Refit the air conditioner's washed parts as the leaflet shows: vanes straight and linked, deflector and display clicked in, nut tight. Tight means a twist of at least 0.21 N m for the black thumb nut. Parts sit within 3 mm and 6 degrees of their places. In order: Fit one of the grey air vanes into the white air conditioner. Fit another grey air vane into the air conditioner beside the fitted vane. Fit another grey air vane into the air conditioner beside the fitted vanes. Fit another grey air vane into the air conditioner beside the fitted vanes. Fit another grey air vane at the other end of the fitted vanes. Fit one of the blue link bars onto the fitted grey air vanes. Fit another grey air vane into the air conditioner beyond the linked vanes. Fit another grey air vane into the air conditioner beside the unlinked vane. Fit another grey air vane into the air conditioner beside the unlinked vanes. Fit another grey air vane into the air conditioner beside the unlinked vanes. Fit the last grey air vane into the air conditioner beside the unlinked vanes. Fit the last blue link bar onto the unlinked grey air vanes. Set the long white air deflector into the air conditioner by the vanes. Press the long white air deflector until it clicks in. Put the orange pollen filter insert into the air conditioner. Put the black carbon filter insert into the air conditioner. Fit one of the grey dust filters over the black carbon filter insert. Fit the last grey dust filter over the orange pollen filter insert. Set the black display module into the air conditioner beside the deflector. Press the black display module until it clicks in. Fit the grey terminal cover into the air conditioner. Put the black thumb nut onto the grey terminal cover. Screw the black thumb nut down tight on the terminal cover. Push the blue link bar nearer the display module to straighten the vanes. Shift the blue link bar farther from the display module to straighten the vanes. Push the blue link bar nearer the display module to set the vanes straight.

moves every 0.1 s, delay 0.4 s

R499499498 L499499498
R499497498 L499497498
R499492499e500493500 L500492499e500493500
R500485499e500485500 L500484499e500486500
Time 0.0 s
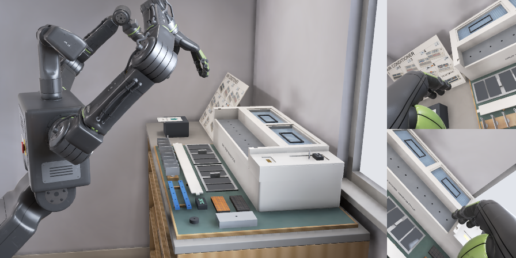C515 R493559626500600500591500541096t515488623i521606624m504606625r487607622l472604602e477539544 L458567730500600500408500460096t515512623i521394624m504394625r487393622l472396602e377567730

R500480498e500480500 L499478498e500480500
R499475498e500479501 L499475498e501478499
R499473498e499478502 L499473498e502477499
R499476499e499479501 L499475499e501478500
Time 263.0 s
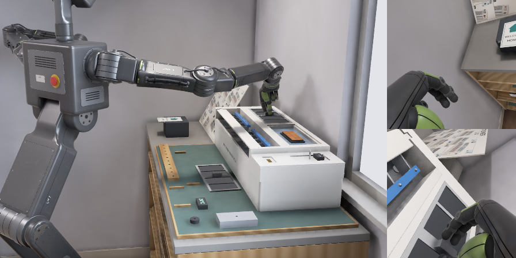C515 R576612731519598508486495599021t515528625i524564625m507564625r490542558l478541553e509571667 L393599804500600501439501421047t515484625i524422626m506422626r490460566l479461559e301545792

R493484495r500500502
R491484493r500500501
R491484493
R493489496l501500501
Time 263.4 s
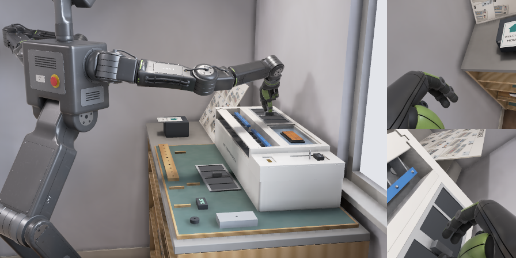C515 R576609731519598508486494599020t515529625i524564625m507564625r490540564l478540557e509570667 L393599804500600501439501421047t515484625i524422626m506422626r490460566l479461559e301545792

hold
Rl501499501
hold
R497498499t500499500i500501500m500501500
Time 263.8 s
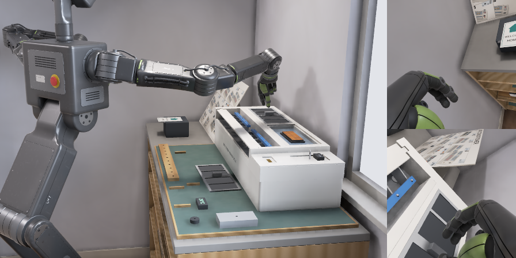C515 R573602728520598508486495599020t515529625i524564625m507564625r490540566l478540559e509570661 L393599804500600501439501421047t515484625i524422626m506422626r490460566l479461559e301545792

R490493497501500501500
R480490495502501502500m500501500
R466493493504501504500
R454498491507501506500
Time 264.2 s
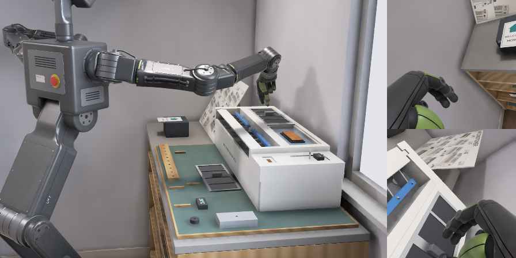C515 R573602728519598508486495599020t515529625i524564625m507564625r490540566l479539560e509569660 L393599805500600501439501421047t515484625i524422626m506422626r490460566l479461559e301545792

R448502490508501507500
R447505489508502507500
R447507490508502507500
R447509490508501508500
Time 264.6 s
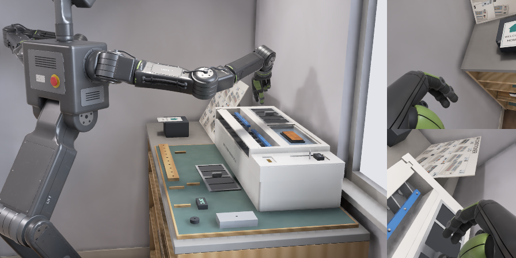C515 R564599727516598511487491599022t515528625i524565625m507565625r490540566l479539560e508571650 L393599804500600501439501421047t515484625i524422626m506422626r490460566l479461559e301545791

R448510490509501508500
R448511490509501507500
R448512490509501507500
R449513490509502507500
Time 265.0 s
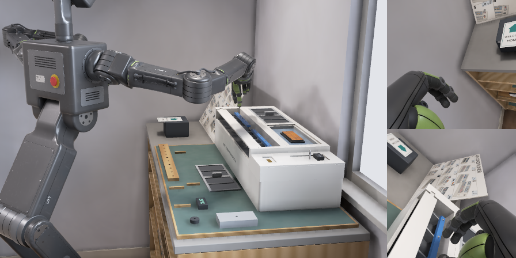C515 R542601722508597521491479597022t515528625i524565625m507565625r490540566l479539560e502569626 L393599804500600501439501421047t515484625i524422626m506422626r490460566l479461559e301545792

R451515489508503506500
R452517489508502506500
R456517491508501506500
R461516492507501505500
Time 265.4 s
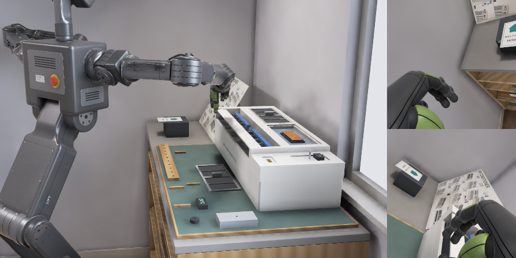C515 R519606718498594533495467594022t515528625i524565625m507565625r490540566l479539560e494554612 L393599804500600501439501421047t515484625i524422626m506422626r490460566l479461559e301545792

R467518492506501504500
R475518494504500503500
R484515497502500502500
R492508499
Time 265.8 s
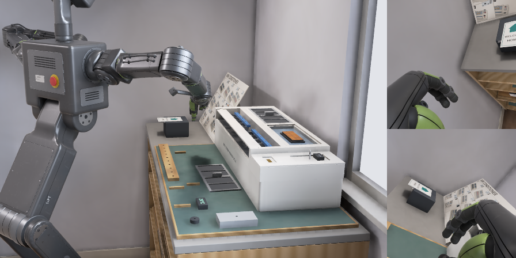C515 R500613714492590543501457590022t515528625i524565625m507565625r490540566l479539560e487550605 L393599804500600501439501421047t515484625i524422626m506422626r490460566l479461559e301545792

hold
hold
hold
hold
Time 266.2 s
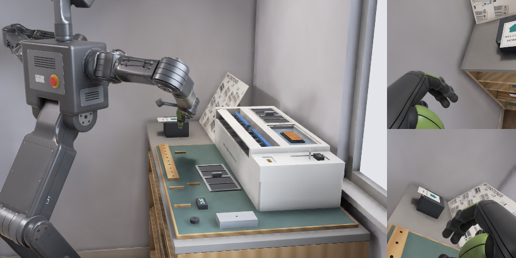C515 R487621712488586550505450586022t515528625i524565625m507565625r490540566l479539560e484557601 L393599804500600501439501421047t515484625i524422626m506422626r490460566l479461559e301545792

hold
R500500500
R501500500
hold
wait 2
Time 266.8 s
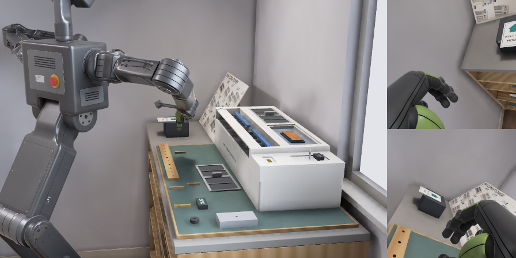C515 R487621712487586550505450586022t515528625i524565625m507565625r490540566l479539560e484558601 L393599804500600501439501421047t515484625i524422626m506422626r490460566l479461559e301545792

hold
R500499501500500499500
R503498504500500497500
R506497508499501495500e507497507 Le500501500
R509497511499501493500e509497508
R510496514499501492500e510501511
R513494517499501491500
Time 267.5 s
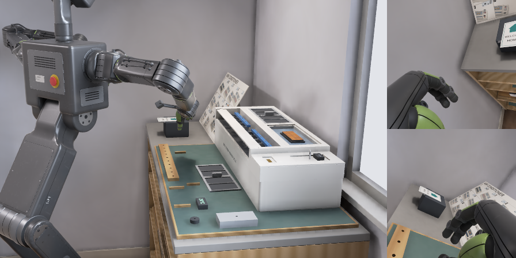C515 R487621712488586550505450586022t515528625i524565625m507565625r490540566l479539560e484558601 L393599804500600501439501421047t515484625i524422626m506422626r490460566l479461559e301545792

R513494520498501490500
R513493522498502489500
R512492524497502488500
R510492525497502488500
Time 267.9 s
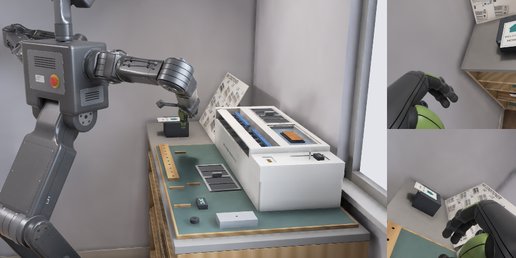C515 R491620717497587549501451587022t515528625i524565625m507565625r490540566l479539560e488557605 L393599804500600501439501421047t515484625i524422626m506422626r490460566l479461559e301545792

R508492525496502489500
R507491524496502490500e511516520
R504492521495501492500e510519520
R501494518495501493500e508523519
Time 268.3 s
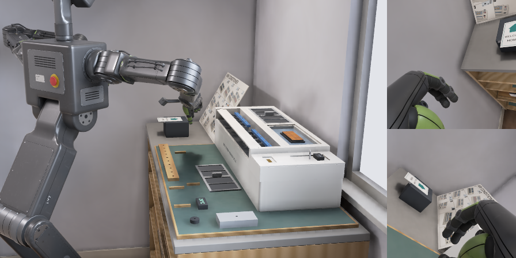C515 R498618727512588546496454589022t515528625i524565625m507565625r490540566l479539560e494559612 L393599804500600501439501421047t515484625i524422626m506422626r490460566l479461559e301545792

R499495515494501494500e506525518
R497497511493500496500e504525517
R496497507492500498500e502527516
R495498503492499499500e500527514
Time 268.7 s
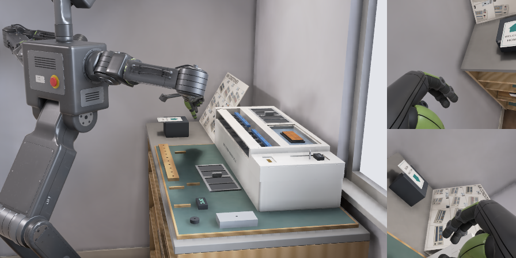C515 R501615737525588540492461592022t515528625i524565625m507565625r490540566l479539560e500566621 L393600804500600501439501421047t515484625i524422626m506422626r490460566l479461559e301545792

R494499498492498501500e497527511
R493501494492497502500e494528509
R493502491492496503500e492528507
R494502489492496503500e491526506
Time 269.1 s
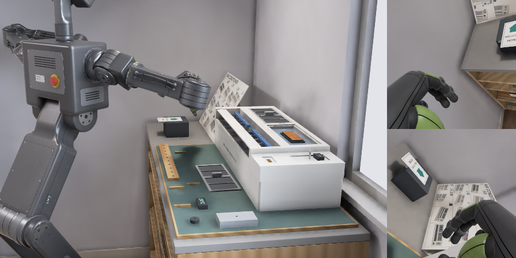C515 R500614742531590530490471595022t515528625i524565625m507565625r490540566l479539560e501577629 L393600805500600501439501421047t515484625i524422626m506422626r490460566l479461559e301545792

R494503488493496503500e491524505
R495503487494496504500e490521503
R495503486495496504500e490518502
R496502487496496503500e491515501
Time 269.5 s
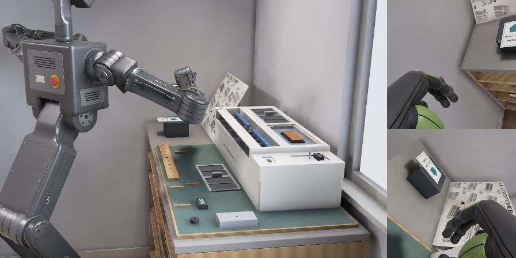C515 R498615739527594521486483598022t515528625i524565625m507565625r490540566l479539560e499589632 L393599804500600501439501421047t515484625i524422626m506422626r490460566l479461559e301545792

R496502489496497503500e493513502
R497501492497498502500e495509502
R498500494498498501500e497505501
Re498503500
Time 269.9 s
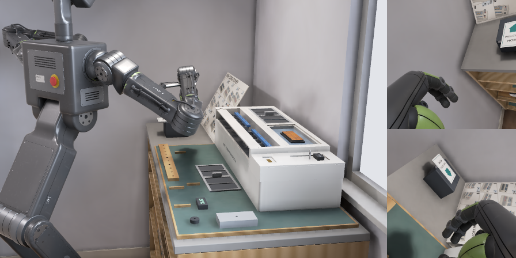C515 R496617734521597514482490598022t515528625i524565625m507565625r490540566l479539560e495598633 L393599805500600501439501421047t515484625i524422626m506422626r490460566l479461559e301545792

hold
R499499499
hold
hold
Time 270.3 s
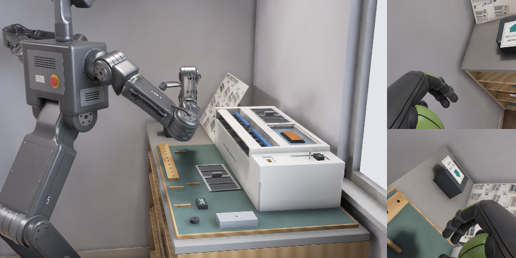C515 R494618730517598510477494597022t515528625i524565625m507565625r490540566l479539560e492602634 L393599805500600501439501421047t515484625i524422626m506422626r490460566l479461559e301545792

B499499500
B493493500
B485484501
B476474501
B469466501
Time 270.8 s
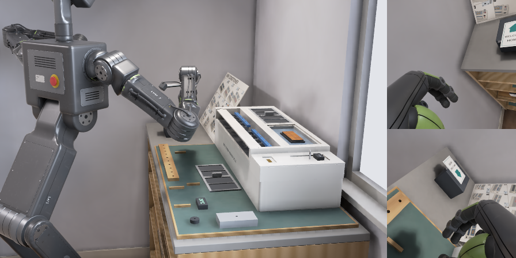C515 R494618729517598510477494597022t515528625i524565625m507565625r490540566l479539560e492603634 L393599804500600501439501421047t515484625i524422626m506422626r490460566l479461559e301545792

B463460502
B459456502
B457454502
B458454502
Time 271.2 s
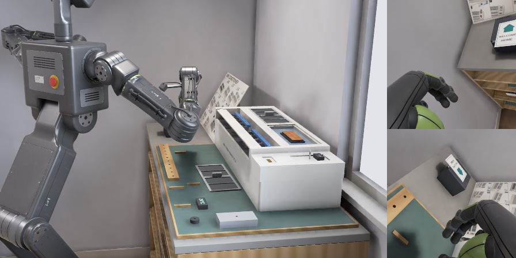C515 R495618722517598509477495597022t515528625i524565625m507565625r490540566l479539560e493602625 L394600797500600501439501421047t515484625i524422626m506422626r490460566l479461559e302545783

B460456502
B464461502
B470468502
B477475501
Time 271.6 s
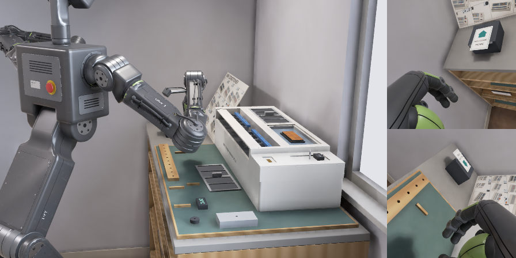C515 R499618699517598510476494597022t515528625i524565625m507565625r490540566l479539560e498603601 L398599774500600501439501421047t515484625i524422626m506422626r490460566l479461559e306545757

B486484501
B494494500
hold
hold
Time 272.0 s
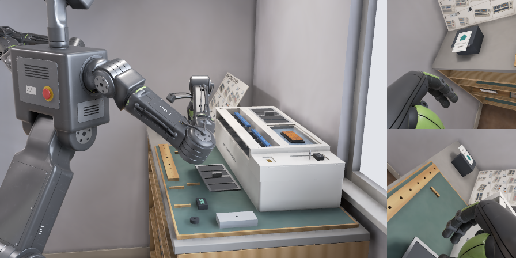C515 R504618675517598510476494597022t515528625i524565625m507565625r490540566l479539560e503603579 L402599749500600502440501420047t515484625i524422626m506422626r490460566l479461559e310545734

hold
hold
hold
hold
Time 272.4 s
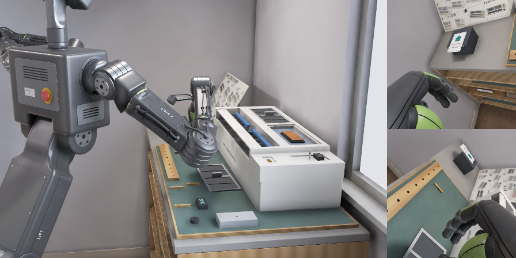C515 R505618668517598510476494597022t515528625i524565625m507565625r490540566l479539560e504603573 L403599742500600502440501420047t515484625i524422626m506422626r490460566l479461559e310545728

hold
hold
hold
R504496497
